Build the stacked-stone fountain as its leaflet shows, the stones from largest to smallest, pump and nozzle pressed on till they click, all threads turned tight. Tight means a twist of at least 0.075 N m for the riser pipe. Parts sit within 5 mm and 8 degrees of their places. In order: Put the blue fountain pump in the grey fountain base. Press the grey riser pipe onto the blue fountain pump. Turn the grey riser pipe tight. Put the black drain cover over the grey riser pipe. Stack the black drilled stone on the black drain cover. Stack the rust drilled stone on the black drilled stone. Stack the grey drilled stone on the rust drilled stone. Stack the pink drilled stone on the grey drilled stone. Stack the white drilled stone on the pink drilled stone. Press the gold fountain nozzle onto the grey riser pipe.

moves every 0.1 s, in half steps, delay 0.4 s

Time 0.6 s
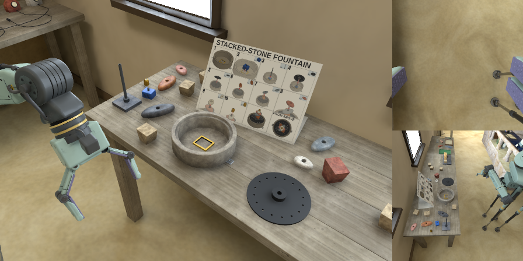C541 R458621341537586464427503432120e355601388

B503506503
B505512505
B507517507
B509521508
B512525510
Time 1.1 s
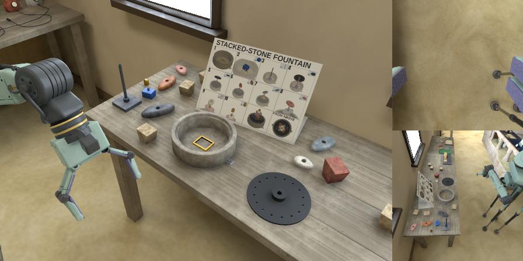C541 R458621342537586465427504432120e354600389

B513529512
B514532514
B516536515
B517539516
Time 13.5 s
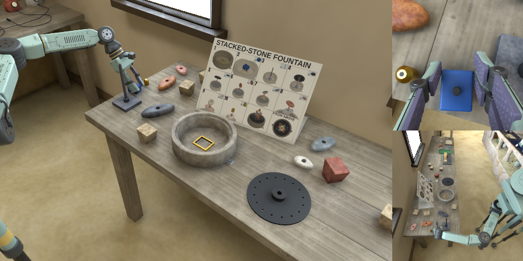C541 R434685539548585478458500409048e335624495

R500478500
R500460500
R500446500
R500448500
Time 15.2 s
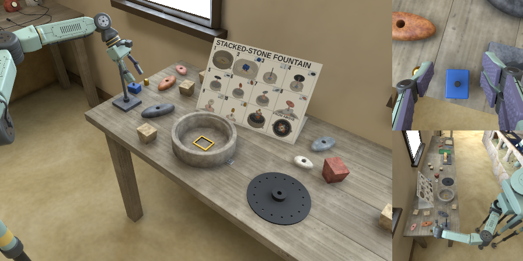C541 R430673541547585476455500411058e335620494

R499520499
R500506500
hold
R500500500500500500460
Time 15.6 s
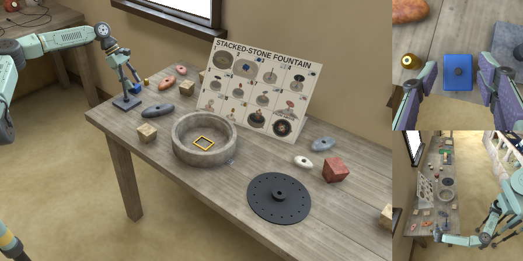C541 R429684542547585475454500411052e334626495

R500500500500500500460
R500498500500500500460
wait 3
R500500500500500500460
R500500500500500500460
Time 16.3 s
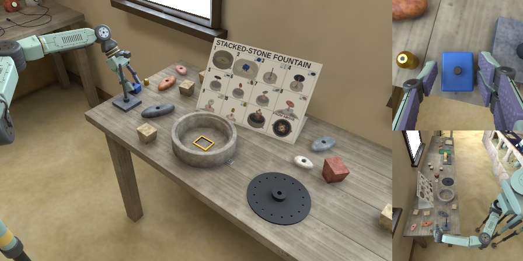C541 R429685542547585475454500411052e334626495

R500500500500500500490
R500500500500500500490
R500500500500500500490
hold
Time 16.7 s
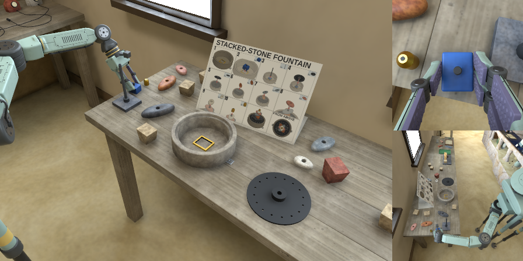C541 R429685542547585475454500411040e334626495

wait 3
R500478500
R501454499e501468496
R508428494
R522418486500502500500
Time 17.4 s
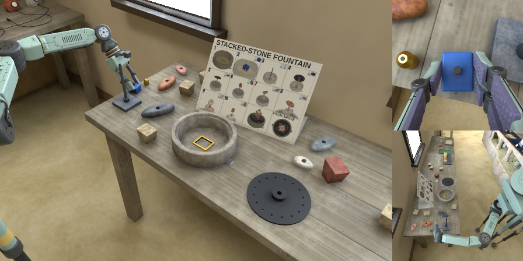C541 R429685542547585475454500411039e334626495

R549430473
R570454460500504500500
R580468452500506500500
R581472448500506500500
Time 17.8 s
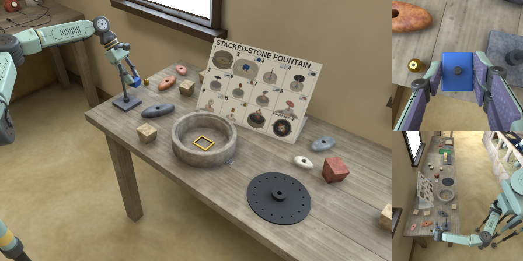C541 R431671540547585475453500412039e336618494

R579478443501506499500
R576482437500506497500
R573486431499506499500e537482497
R567490426500506500500
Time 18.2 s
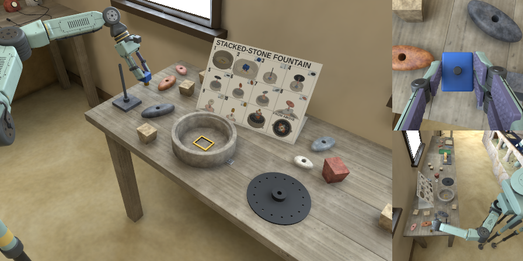C541 R448663530545585474450500413039e346614495

R561494417500506500500
R554500416500506500500
R550502415499506499500
R548504410499506499500
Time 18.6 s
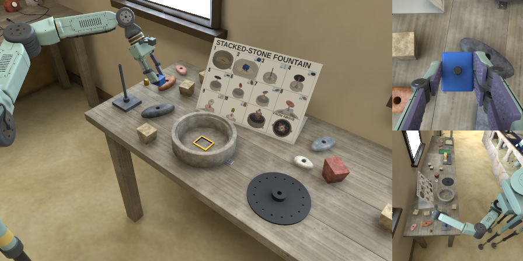C541 R464660515545585472446500416039e355610495

R548504410500506500500
R549504413500506500500e539484491
R548504410500506500500
R547504412500506500500
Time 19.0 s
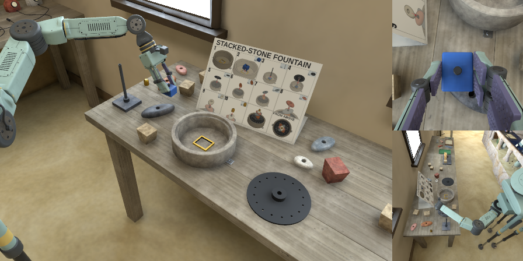C541 R475660496543585469442500418039e361608494

R546504413499506499500
R546504419499506499500
R536502437
R525502454501504499500
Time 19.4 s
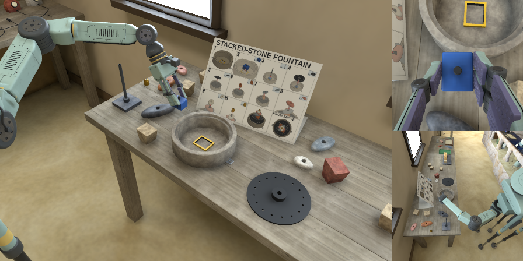C541 R486661477542585468439500421039e370605492

R511500480
R503498494500500500500
hold
hold
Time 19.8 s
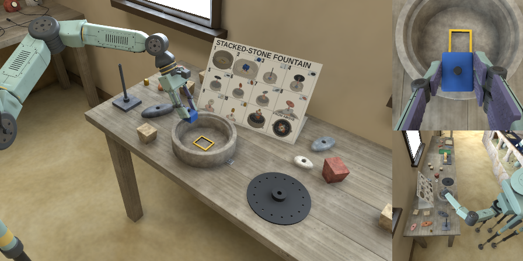C541 R494662462541585466436500423039e379604490

R515514487
R531528471
R545540460
R548548457
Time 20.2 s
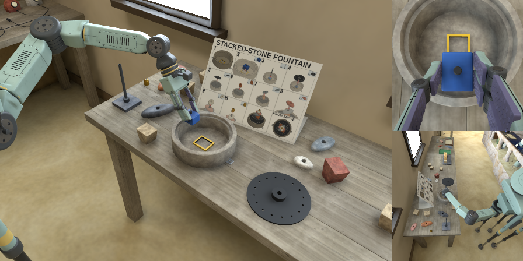C541 R495662462541585466436500423039e380604489

R536554466e545520488
R521552481e528518494
R510542493499500499500e514520500
R501530499
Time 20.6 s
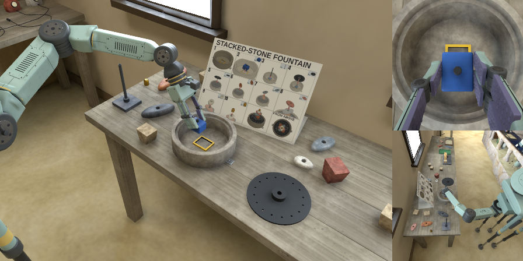C541 R504672453540585466436500423039e390608487

R500524500
R499522499
R500522500
R500528500
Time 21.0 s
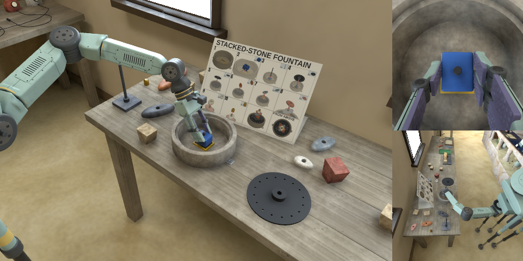C541 R506680451541585466436500423039e393612487

R500522500
R500510500
R500502500
R500496500
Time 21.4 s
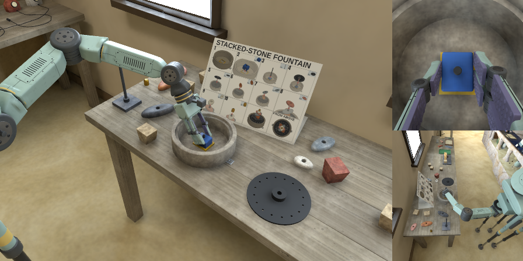C541 R506682451542584465436500423039e393613487

R500494500
hold
hold
R501494499501502501523
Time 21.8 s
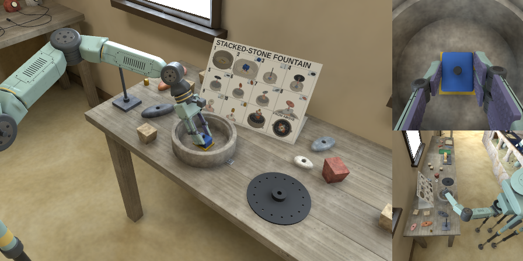C541 R506682451542584465436500423039e393613487

hold
hold
hold
R497502500
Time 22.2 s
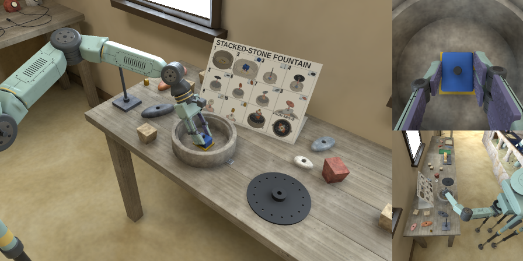C541 R507681451541584466435500424044e393613487

hold
hold
hold
R500478500
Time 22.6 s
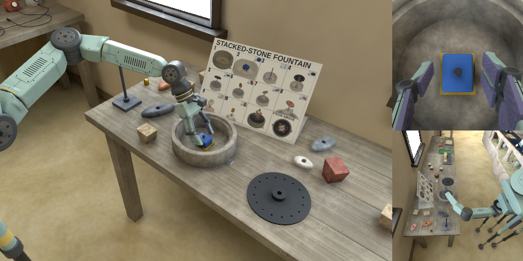C541 R506681451540585466435500424062e394613487

R500452500500498500500
R497426503500496500500
R489412509500492503477
R466424529504476507500e458452500
R443446547506458511500e436462511
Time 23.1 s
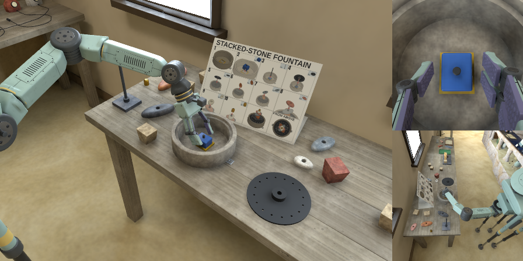C541 R506678451541585466435500424062e393610486

R429460559507448513500e427474515
R422468563506444514500e428484514
R423474562504442516500e437496513
R424474563503444517500e448506513
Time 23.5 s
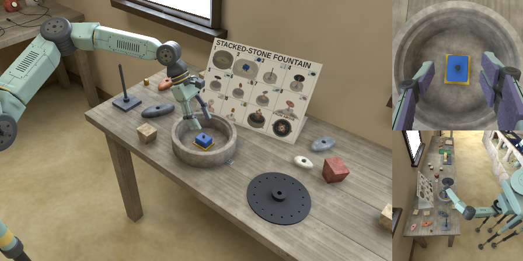C541 R501661455542587473446500416053e384600486

R422472563500442517500e453514513
R420472565499442518500e458522515
R422474563497444517500e468524513
R422474563496442516500e466522512
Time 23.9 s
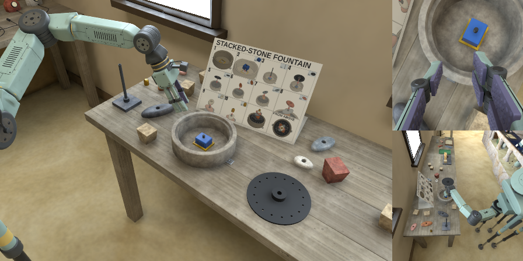C541 R484654469540592495486500401039e370599489

R419474563495440517500e466510506
R420474562492442517500e466490498
R420474562490444516500e465476491
R421472560489444514500e462474488
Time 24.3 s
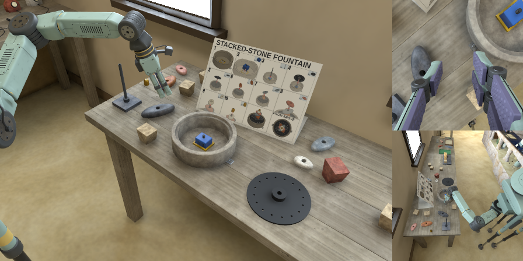C541 R467648483528596508529499404039e360603492

R421472560489442511500e465476488
R423474559489444511500
R423484559487444510500
R426494556486446509500
